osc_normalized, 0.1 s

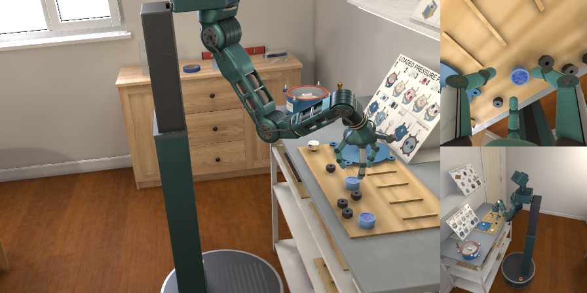R 443 -279 75, 0 1 -100, -95 -31 0, 71, tips 0 -44 152, 38 22 152, -38 22 152. Base. Camera -83 -1428 782, 8 89 -45, 99 -13 -8

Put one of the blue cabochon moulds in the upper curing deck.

[0.001, 0.003, -0.061, 0.000, 0.000, 0.000, 0.03, 0.000, 0.000, 0.000, 0.000, 0.000, 0.000, 0.000, 0.000, 0.000, 0.000, 0.000, 0.000]
